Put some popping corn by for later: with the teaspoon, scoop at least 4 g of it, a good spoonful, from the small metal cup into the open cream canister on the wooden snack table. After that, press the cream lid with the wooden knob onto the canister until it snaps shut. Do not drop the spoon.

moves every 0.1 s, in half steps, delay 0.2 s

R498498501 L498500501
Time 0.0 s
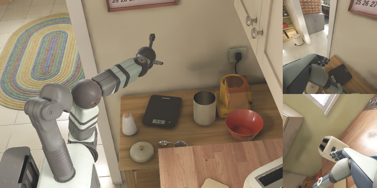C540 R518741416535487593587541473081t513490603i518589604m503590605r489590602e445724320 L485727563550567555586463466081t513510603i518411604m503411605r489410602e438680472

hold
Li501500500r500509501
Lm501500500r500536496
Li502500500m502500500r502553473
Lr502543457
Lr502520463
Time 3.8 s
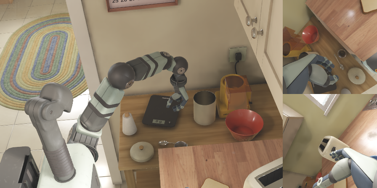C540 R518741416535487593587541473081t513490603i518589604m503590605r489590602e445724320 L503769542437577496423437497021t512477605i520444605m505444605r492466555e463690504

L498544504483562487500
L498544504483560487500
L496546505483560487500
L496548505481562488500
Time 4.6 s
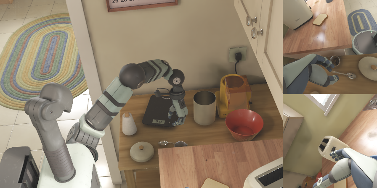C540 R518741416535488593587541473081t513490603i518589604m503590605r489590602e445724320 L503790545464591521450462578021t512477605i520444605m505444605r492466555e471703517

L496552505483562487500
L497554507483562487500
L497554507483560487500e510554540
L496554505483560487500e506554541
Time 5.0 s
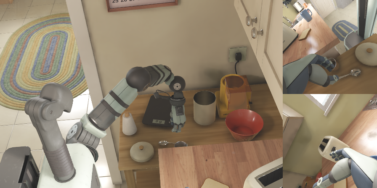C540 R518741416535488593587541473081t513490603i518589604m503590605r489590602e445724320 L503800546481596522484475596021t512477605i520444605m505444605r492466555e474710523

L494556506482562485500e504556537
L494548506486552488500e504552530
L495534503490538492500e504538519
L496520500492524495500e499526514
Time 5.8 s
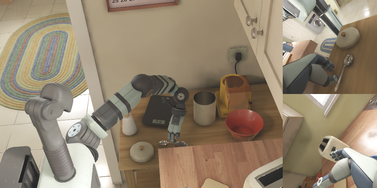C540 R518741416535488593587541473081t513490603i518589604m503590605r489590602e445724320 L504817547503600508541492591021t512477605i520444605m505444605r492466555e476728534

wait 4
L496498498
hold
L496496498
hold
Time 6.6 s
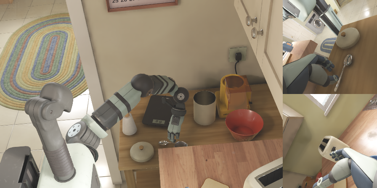C540 R518741416535488593587541473081t513490603i518589604m503590605r489590602e445724320 L503817547503600508541492591021t512477605i520444605m505444605r492466555e476728534

hold
L499502498
L500516500
L501530502
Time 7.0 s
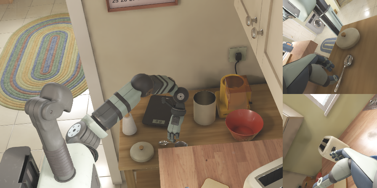C540 R518741416535488593587541473081t513490603i518589604m503590605r489590602e445724320 L503817547503600508541492591021t512477605i520444605m505444605r492466555e476728534

L501534502
L500530500501500497500
L499524498
L499514498
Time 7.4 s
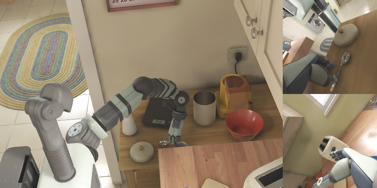C540 R519741416535488593587541473081t513490603i518589604m503590605r489590602e445724320 L504824548504600508540491591021t512477605i520444605m505444605r492466555e477733535

L499508498
L497504499
hold
hold
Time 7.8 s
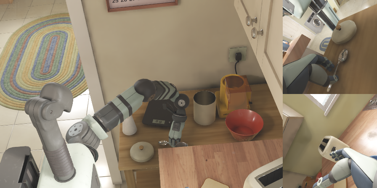C540 R518741416535488593587541473081t513490603i518589604m503590605r489590602e445724320 L504827547504600508541491591021t512477605i520444605m505444605r492466555e477735535

hold
hold
L499502498
L500506500
L498506501
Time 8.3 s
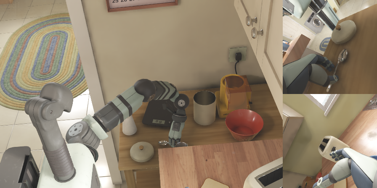C540 R518741416535488593587541473081t513490603i518589604m503590605r489590602e445724320 L504827548504600508541491591021t512477605i520444605m505444605r492466555e478735535

L497504499
hold
hold
hold
hold
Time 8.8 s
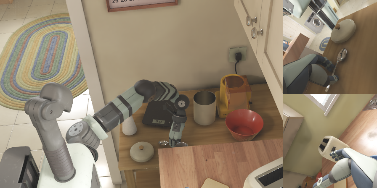C540 R518741416535487593587541473081t513490603i518589604m503590605r489590602e445724320 L504828548504600508541491591020t512477605i520444605m505444605r492466555e477736536

L500500504501500502500
L501498509t500497500i500501500m500502500
Lt500494500i500505500m500505500
Lt500494500m500505500
Lt500494500i500505500m500505500
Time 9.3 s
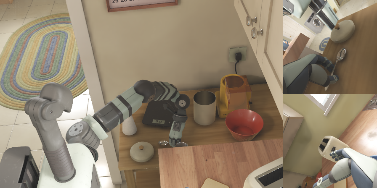C540 R519741416535488593587541473081t513490603i518589604m503590605r489590602e445724320 L504828549503600508541491591016t512475605i520445605m505446605r492466555e477737537

L499498498t500495500i500505500m500506500
Lt500495500i500505500m500506500
Lt500494500i500505500m500506500
Lt500497499i499501499m500501499
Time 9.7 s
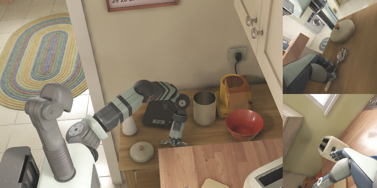C540 R518741416535488593587541473081t513490603i518589604m503590605r489590602e445724320 L505828549503600508541491591005t512469605i520450606m505452606r492466555e477737537

Lt501489496i499504498m500504497r500500499
Lt502482492i498507497m499507495r500500497
Lt503478490i498510497m499510495
Lt502480491i498509497
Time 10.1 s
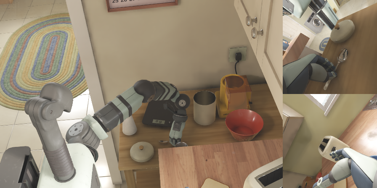C540 R518741416535488593587541473081t513490603i518589604m503590605r489590602e445724320 L505828549503600508541491591000t513466604i520453605m505454605r492466554e477737537

Li498509496r500500498
Lr500500498
Lr500500498
L497496499i499508497r500500498
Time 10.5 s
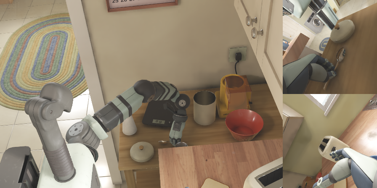C540 R518741416535488593587541473081t513490603i518589604m503590605r489590602e445724320 L505828549503600508541491591000t513465604i519454605m505456604r492466551e477737537

L497488499
L497476499501498502500r500499498
L494466494502488508500
L492462491504476514500
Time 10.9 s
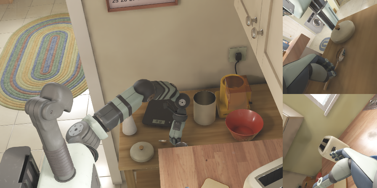C540 R519741416535488593587541473081t513490603i518589604m503590605r489590602e445724320 L504825549503600508540491591000t513465604i520454605m505456604r492466549e477735537

L490458487505466520500
L488456484507460524500t501481491r500499499
L488456484509456527500
L488456484508456528500
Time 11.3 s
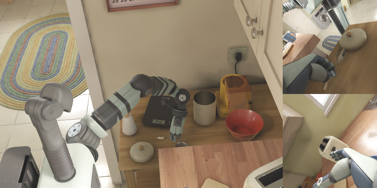C540 R518741416535488593587541473081t513490603i518589604m503590605r489590602e445724320 L503818547489599511522492597000t513465604i520454605m505456604r492465548e475730536

L486458485507456526500
L486460485507456526500
L488462484508456528500
L488462484506456529500
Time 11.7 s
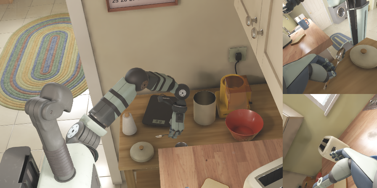C540 R518741416535487593587541473081t513490603i518589604m503590605r489590602e445724320 L499808544463592508487486598000t512465604i520454605m505456604r492464547e470720537

L488464484506458529500
L489466486508458528500
L489468486509458530500
L489470486506458529500
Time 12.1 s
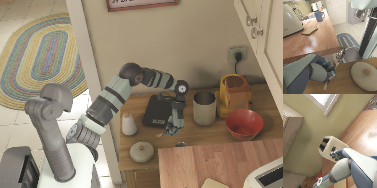C540 R518741416535488593587541473081t513490603i518589604m503590605r489590602e445724320 L496799540442581497460475588000t512465604i520454605m505456604r492464547e466715538

L489472486506458529500
L492474486507458531500
L492476486507458531500
L492478486507460531500
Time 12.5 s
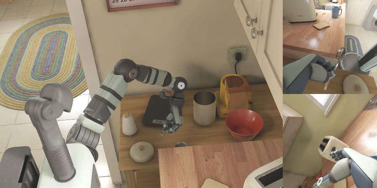C540 R518741416535488593587541473081t513490603i518589604m503590605r489590602e445724320 L494794537430569483444461573000t512465604i520454605m505456604r492464547e462712539

L490482487508460533500
L493484488508460533500
L494484490505460532500
L494488490505460532500
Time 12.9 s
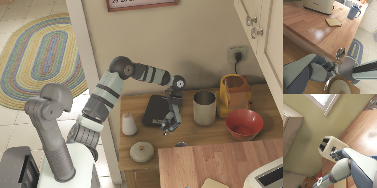C540 R518741416535488593587541473081t513490603i518589604m503590605r489590602e445724320 L493789533423550460436440548000t512465604i520454605m505456604r492464547e458710541

L494490490506462534500
L495492491506462534500t500481491m500507497
L497494490507462535500
L497496490507462535500
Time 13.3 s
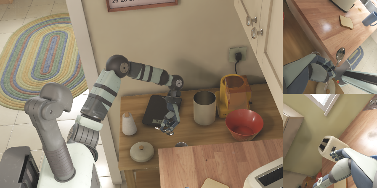C540 R518741416535488593587541473081t513490603i518589604m503590605r489590602e445724320 L492786530428533439443422526000t512465604i520454605m505456604r492464547e454710544

L498498492507462535500
L499500494506464534500
L499502494506464534500
L499504494507464535500
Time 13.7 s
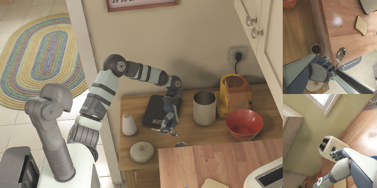C540 R518741416535488593587541473081t513490603i518589604m503590605r489590602e445724320 L492785528441518421462408508000t512465604i520454605m506455605r492464547e452711546

L499506494508466537500
L500506496508466537500
L501508495507464538500
L502510496507466538500
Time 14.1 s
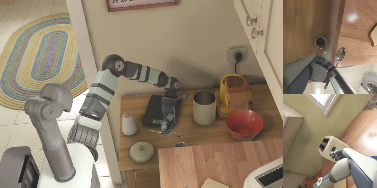C540 R518741416535488593587541473081t513490603i518589604m503590605r489590602e445724320 L493786527457510410485401496000t512465604i520454605m506455605r492464547e451712547

L502514496507466538500
L505514497507466538500
L505514497508468540500
L503514498508468540500
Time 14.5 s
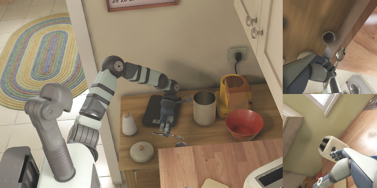C540 R518741416535488593587541473081t513490603i518589604m503590605r489590602e445724320 L495789526484505402520402491000t512465604i520454605m506455605r492464547e450716550

L504516500508468540500
L506516499507470538500
L504512500507478531500
L502508499505484520500
